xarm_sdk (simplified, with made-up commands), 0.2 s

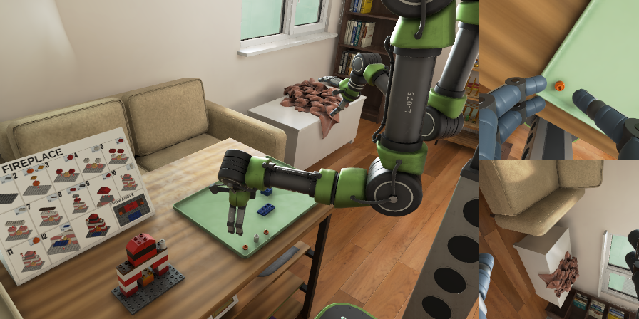R 538 -410 270, 83 -23 -50, 51 -4 86, 126, tips 0 -75 146, 12 74 147, -12 74 147. L 379 273 88, -1 2 -100, 50 -87 -3, 25, tips 0 22 145, 12 -20 146, -12 -21 147. Base. Camera -146 858 751, 58 -64 -50, -72 -69 4
right.set_servo_cartesian([538.1, -410.1, 269.5, 120.2, 4.6, 77.4])
right.set_gripper_position(850)
right.move_thumb(0.0, -74.9, 145.6)
right.move_index(11.5, 73.7, 146.7)
right.move_middle(-11.5, 73.7, 146.7)
left.set_servo_cartesian([379.1, 272.9, 88.0, -178.6, 0.0, 30.0])
left.set_gripper_position(170)
left.move_thumb(0.0, 21.8, 145.1)
left.move_index(11.5, -20.4, 146.2)
left.move_middle(-11.5, -20.7, 146.7)
base.move(0.0, 0.0, 0.0)

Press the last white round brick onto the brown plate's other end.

right.set_servo_cartesian([538.1, -409.9, 269.5, 120.2, 4.5, 77.4])
right.move_thumb(0.0, -74.8, 145.6)
right.move_index(11.5, 73.6, 146.8)
right.move_middle(-11.5, 73.6, 146.8)
left.set_servo_cartesian([361.8, 225.1, 67.1, -179.8, -0.1, 16.5])
left.set_gripper_position(168)
left.move_thumb(0.0, 21.0, 144.7)
left.move_index(11.5, -20.5, 146.1)
left.move_middle(-11.5, -20.4, 145.9)
base.move(0.1, -0.1, 0.0)
